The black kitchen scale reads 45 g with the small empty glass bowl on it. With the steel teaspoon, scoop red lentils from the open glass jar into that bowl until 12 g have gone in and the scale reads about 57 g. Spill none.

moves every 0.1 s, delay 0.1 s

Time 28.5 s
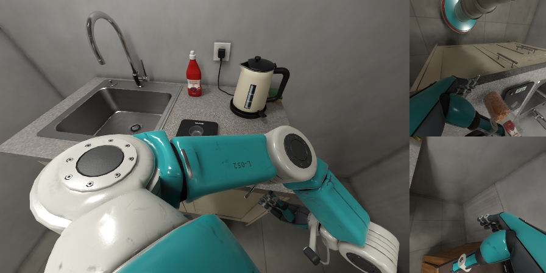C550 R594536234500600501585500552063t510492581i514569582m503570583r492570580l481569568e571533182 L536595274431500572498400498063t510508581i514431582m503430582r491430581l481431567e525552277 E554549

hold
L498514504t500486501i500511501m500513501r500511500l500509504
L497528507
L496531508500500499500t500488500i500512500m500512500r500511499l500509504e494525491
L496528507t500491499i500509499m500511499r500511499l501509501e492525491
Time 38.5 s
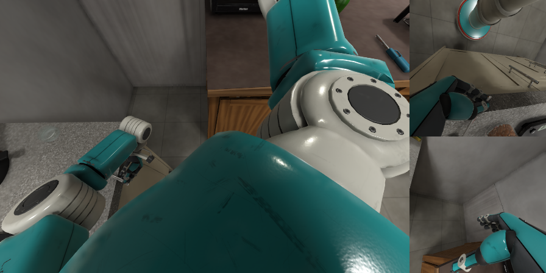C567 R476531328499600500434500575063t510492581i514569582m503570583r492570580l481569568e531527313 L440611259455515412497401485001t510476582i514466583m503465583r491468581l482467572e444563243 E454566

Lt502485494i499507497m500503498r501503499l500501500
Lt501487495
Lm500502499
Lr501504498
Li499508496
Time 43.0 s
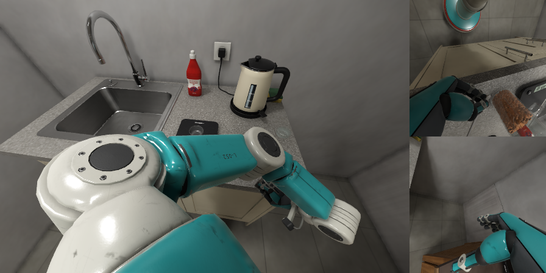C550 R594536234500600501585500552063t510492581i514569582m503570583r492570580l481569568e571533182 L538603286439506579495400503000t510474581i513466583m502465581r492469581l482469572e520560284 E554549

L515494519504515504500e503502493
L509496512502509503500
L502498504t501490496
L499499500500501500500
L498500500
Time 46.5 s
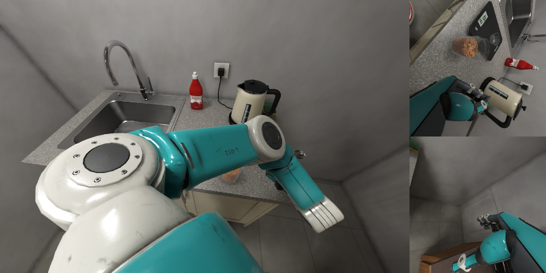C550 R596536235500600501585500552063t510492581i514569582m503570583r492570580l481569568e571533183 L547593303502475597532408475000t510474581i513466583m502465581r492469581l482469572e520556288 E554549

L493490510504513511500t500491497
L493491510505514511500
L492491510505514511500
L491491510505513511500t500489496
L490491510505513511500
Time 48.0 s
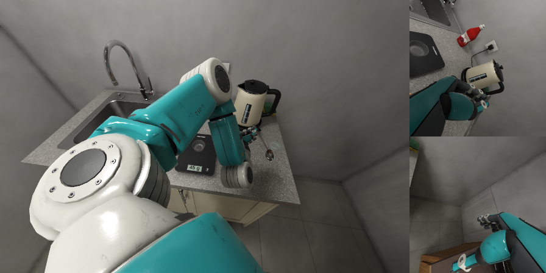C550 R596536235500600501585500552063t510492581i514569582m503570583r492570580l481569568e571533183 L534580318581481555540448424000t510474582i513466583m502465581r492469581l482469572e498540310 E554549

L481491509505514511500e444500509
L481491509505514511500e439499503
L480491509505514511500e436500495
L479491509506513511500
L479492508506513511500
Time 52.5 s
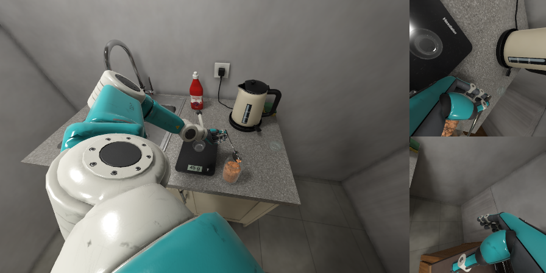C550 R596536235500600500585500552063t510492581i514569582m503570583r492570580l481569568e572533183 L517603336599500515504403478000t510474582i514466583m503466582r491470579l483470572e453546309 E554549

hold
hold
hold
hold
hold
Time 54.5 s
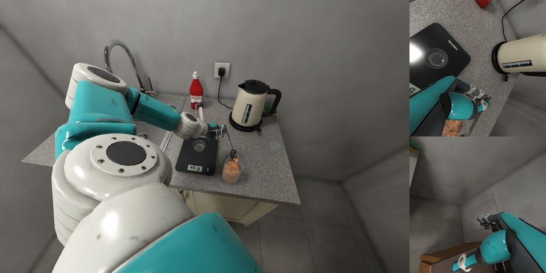C550 R596536235500600500585500552063t510492581i514569582m503570583r492570580l481569568e572533183 L516595334597515518522413455000t510475582i514467583m503466582r492470579l483470572e447541307 E554549

L505497489516502508500
L505498488516501506500
L503500487516500505500
L503502487515500504500
L502503487513500503500
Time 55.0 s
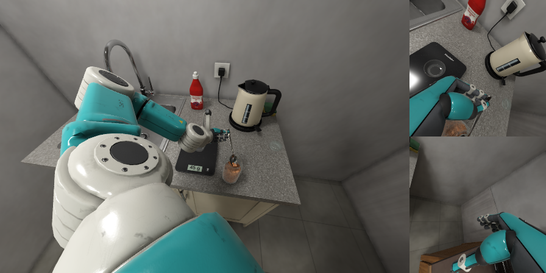C550 R596536235500600500585500552063t510492581i514569582m503570583r492570580l481569568e572533183 L518594328595521521530433432000t510475582i514467583m503466582r492470579l483470572e449543308 E554549

L501505490509500502500
L501506492506500501500
L501507494504500501500
L501507494503500501500
L500506495
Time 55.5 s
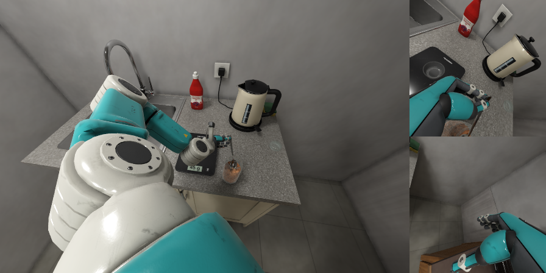C550 R596536235500600500585500552063t510492581i514569582m503570583r492570580l481569568e572533183 L519598324595521524532444423000t510475582i514467583m503466582r492470579l483470572e454549310 E554549

L500505495501500500500
hold
hold
L499500499
hold
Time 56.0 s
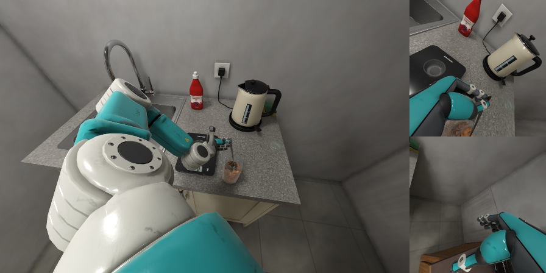C550 R596536235500600500585500552063t510492581i514569582m503570583r492570580l481569568e572533183 L519599323595521525532445423000t510474582i514467583m503466582r492471579l483470572e455550310 E554549

hold
Lt501488495i499507497m501504497
hold
hold
hold
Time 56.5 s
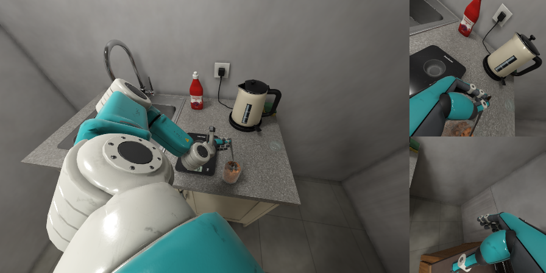C550 R596536235500600500585500552063t510492581i514569582m503570583r492570580l481569568e572533183 L519600323595521525532445423000t510474582i515466583m504467581r492471579l483470572e455550310 E554549

hold
hold
hold
hold
Lt502488495m499503499
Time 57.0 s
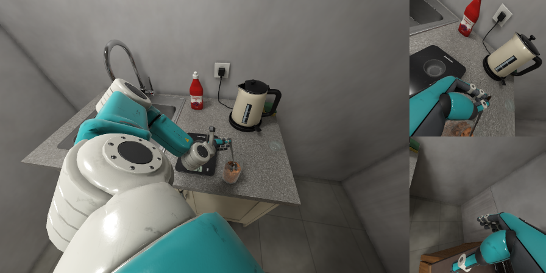C550 R596536235500600500585500552063t510492581i514569582m503570583r492570580l481569568e572533183 L519600323595521525532445423000t511474582i515466583m504467581r492471579l483470572e455550310 E554549

hold
hold
hold
hold
hold
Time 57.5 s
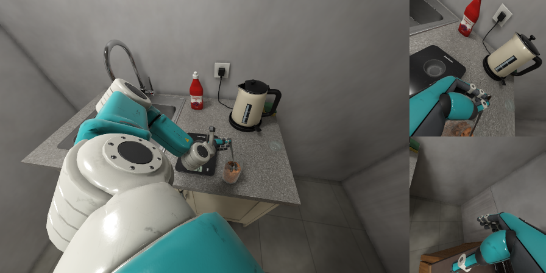C550 R596536235500600500585500552063t510492581i514569582m503570583r492570580l481569568e572533183 L519600323595521525532445423000t511474582i515466583m503466582r492471579l483470572e455550310 E554549

hold
hold
hold
hold
hold
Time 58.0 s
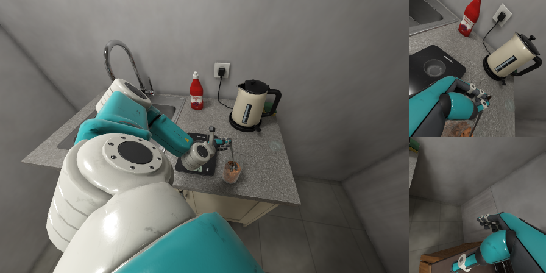C550 R596536235500600500585500552063t510492581i514569582m503570583r492570580l481569568e572533183 L519600323595521525532445423000t511474582i515466583m503466582r492471579l483470572e455550310 E554549

hold
hold
hold
hold
hold
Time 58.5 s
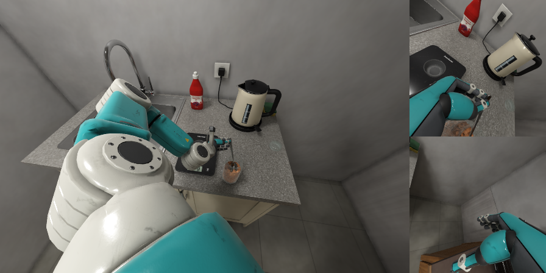C550 R596536235500600500585500552063t510492581i514569582m503570583r492570580l481569568e572533183 L519600323595521525532445423000t511474582i515466583m503466582r492471579l483470572e455550310 E554549

hold
hold
hold
Lt500488496i498508497m501504498
hold
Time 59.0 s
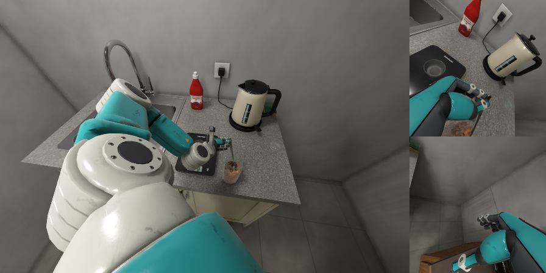C550 R596536235500600500585500552063t510492581i514569582m503570583r492570580l481569568e572533183 L519600323595521525532445423000t511474582i515466583m503466582r492471579l483470572e455550310 E554549

hold
Lt501488495r500499501
hold
hold
hold
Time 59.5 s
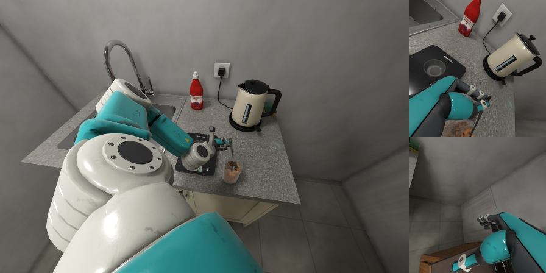C550 R596536235500600500585500552063t510492581i514569582m503570583r492570580l481569568e572533183 L519600323595521525532445423000t510474582i514466583m504466582r492471579l483470572e455550310 E554549

hold
Lt501494498i500504499m500502499r499500500
Lt500500501i500499500m500501500r499500500
Lt500502500i500498500m500498500r500498500l499498500
Lt500503499i500495500m500495500r500495500l501498499
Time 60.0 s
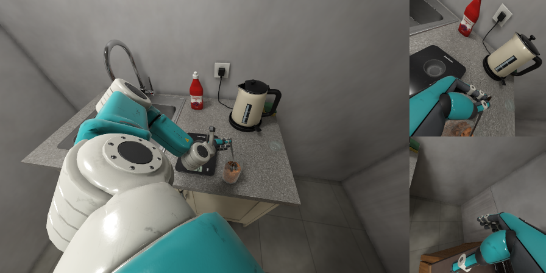C550 R596536235500600500585500552063t510492581i514569582m503570583r492570580l481569568e572533183 L519600323595521525532445423000t510477583i514466583m504466582r492471579l483470572e455550310 E554549

Lt500509499i500485501m500489501r500487501l499488501
Lt500509499i500484499r500488501l499485501
Lt500505500i500488500m499494501l499488501
Li500496498r500494501l500495499
Lt500499500i500501499m499499500l500497499
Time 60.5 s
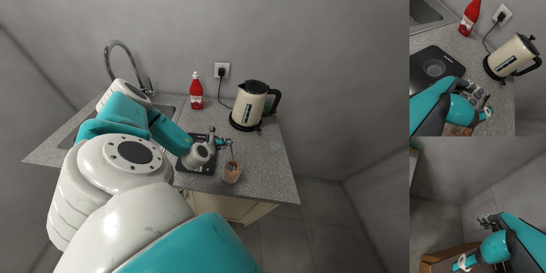C550 R596536235500600500585500552063t510492581i514569582m503570583r492570580l481569568e572533183 L519600323595521525532445423021t510484582i514452584m503456583r492458580l482455573e455550310 E554549

Li500503499
L500499499502500498500r500499500
L500500499506501495500
L500500498508501492500
L501500498509501491500
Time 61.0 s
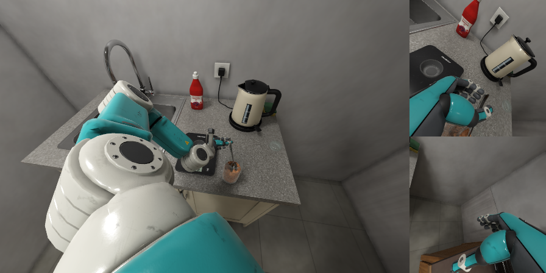C550 R596536235500600500585500552063t510492581i514569582m503570583r492570580l481569568e572533183 L519599323596515525529448420019t510484582i514455583m503455583r492455580l481453572e455551310 E554549

L501500499509500491500
L501500499509500492500
L500500498507501493500
hold
hold
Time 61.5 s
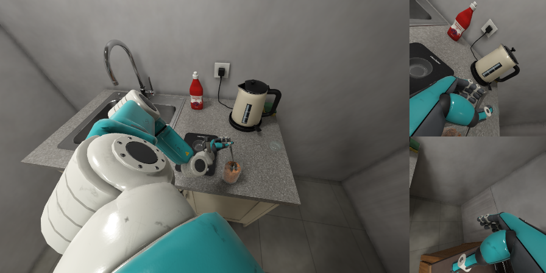C550 R596536235500600500585500552063t510492581i514569582m503570583r492570580l481569568e572533183 L520599323597497524520456413019t510484582i514455583m503455583r492455580l481453572e458556309 E554549

hold
hold
hold
L501500499
hold
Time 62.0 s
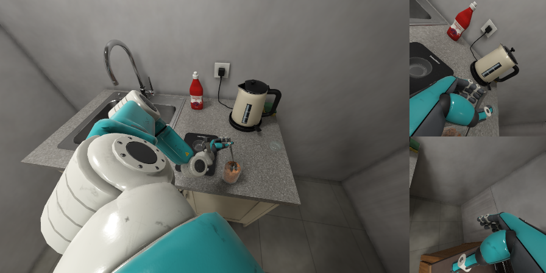C550 R596536235500600500585500552063t510492581i514569582m503570583r492570580l481569568e572533183 L520599323597497524520456413019t510484582i514455583m503455583r492455580l481453572e458556309 E554549

hold
hold
hold
hold
hold
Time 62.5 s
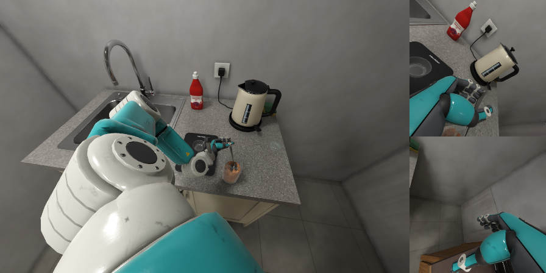C550 R596536235500600500585500552063t510492581i514569582m503570583r492570580l481569568e572533183 L520599323597497524520456413019t510484582i514455583m503455583r492455580l481453572e458556309 E554549

hold
hold
hold
L498500500500498498500
L497500500500497496500
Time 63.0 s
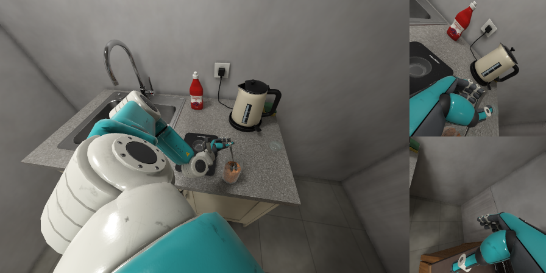C550 R596536235500600500585500552063t510492581i514569582m503570583r492570580l481569568e572533183 L520599323597497525521456413019t510484582i514455583m503455583r492455580l481453572e458556309 E554549

L497501500500497496500
L498501500500498496500
L498500499500498497500
L499500499
hold
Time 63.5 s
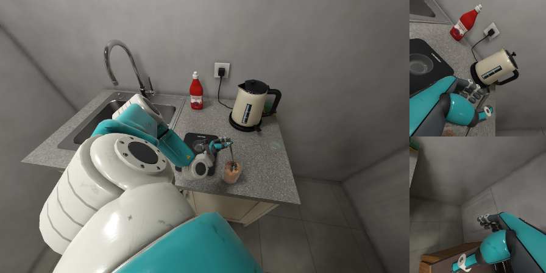C550 R596536235500600500585500552063t510492581i514569582m503570583r492570580l481569568e572533183 L519600323595490529522454414019t510484582i514455583m503455583r492455580l481453572e459558309 E554549

hold
hold
hold
hold
hold
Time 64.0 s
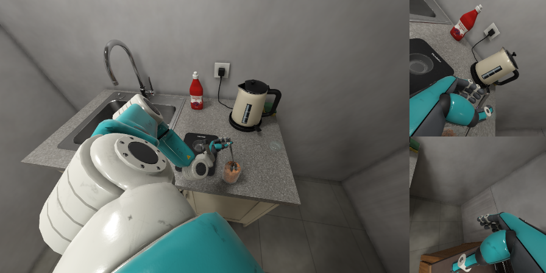C550 R596536235500600500585500552063t510492581i514569582m503570583r492570580l481569568e572533183 L519600323595490529522454414019t510484582i514455583m503455583r492455580l481453572e459558309 E554549

hold
hold
Lt500495500i500504500m500505500r500506500l500505500
hold
Li500505500m500506500r500506500l500505500
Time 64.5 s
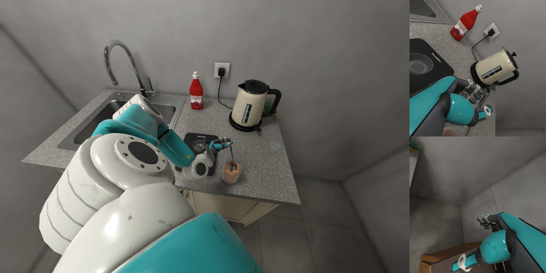C550 R596536235500600500585500552063t510492581i514569582m503570583r492570580l481569568e572533183 L519600323595490529522454414013t510480582i514458583m503458583r492459581l481457572e459558309 E554549

Lt500496500i500505500m500506500r500506500l501505500
Lt500496500i500505500m500506500r500506500l501505500
Li500505500m500506500r500506500l500505500
Lt500496500i500505500l500505500
Lt500496500i500505499m500503499l500504500
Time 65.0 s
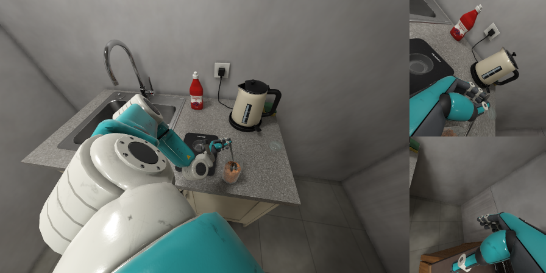C550 R596536235500600500585500552063t510492581i514569582m503570583r492570580l481569568e572533183 L519600323595490529522454414002t510476582i514464583m503466583r492466581l482463572e459558309 E554549

Lt500498499i500502499r500505499l501505500
Lt500493497i500503498m500503498l501505500
Lt501487494i499505497m500504498
Lt501485494i499507497r500501500
Lt501487495m501504498r501503499
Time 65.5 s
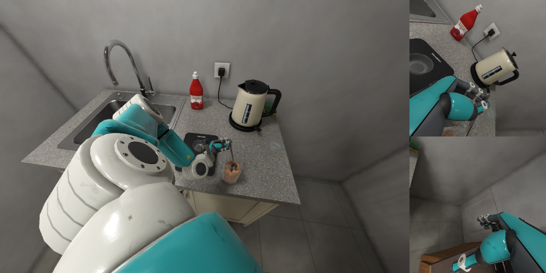C550 R596536235500600500585500552063t510492581i514569582m503570583r492570580l481569568e572533183 L519600323595491529522454414000t510474581i513465582m502467583r491470581l482470572e459558309 E554549

hold
Lr502504498
hold
hold
hold
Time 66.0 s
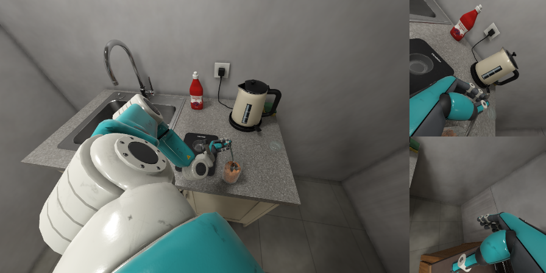C550 R596536235500600500585500552063t510492581i514569582m503570583r492570580l481569568e572533183 L519600323595490529522454414000t510474582i513465582m503467583r492471581l483470572e459558309 E554549

Lr500502498
hold
hold
hold
hold
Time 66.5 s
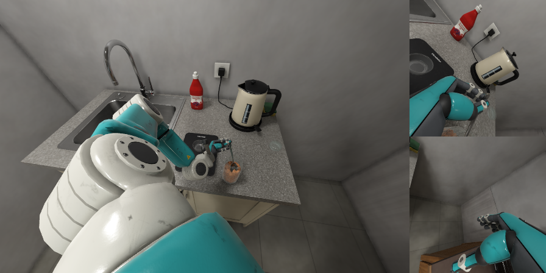C550 R596536235500600500585500552063t510492581i514569582m503570583r492570580l481569568e572533183 L519600323595490529522454414000t510474582i513465582m503467583r492470580l483470572e459558309 E554549

hold
hold
hold
hold
hold
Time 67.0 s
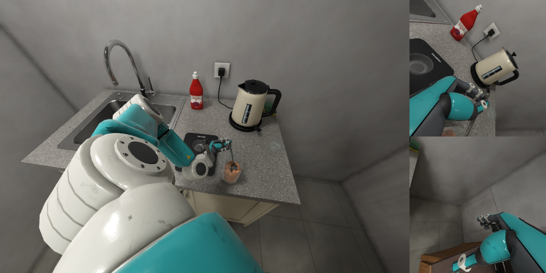C550 R596536235500600500585500552063t510492581i514569582m503570583r492570580l481569568e572533183 L519600323595490529522454414000t510474582i513465582m503467583r492470580l483470572e459558309 E554549

hold
hold
hold
hold
hold
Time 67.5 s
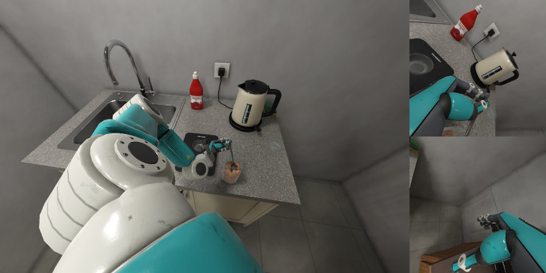C550 R596536235500600500585500552063t510492581i514569582m503570583r492570580l481569568e572533183 L519600323595490529522454414000t510474582i513465582m503467583r492470580l483470572e459558309 E554549

hold
hold
hold
hold
hold
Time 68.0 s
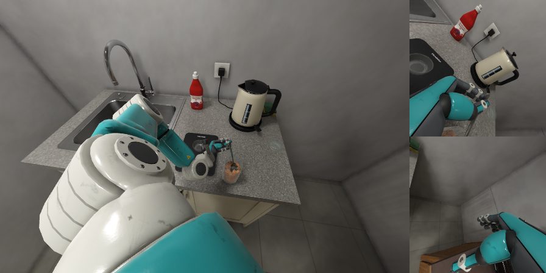C550 R596536235500600500585500552063t510492581i514569582m503570583r492570580l481569568e572533183 L519600323595490529522454414000t510474582i513465582m503467583r492470580l483470572e459558309 E554549

hold
hold
hold
hold
hold
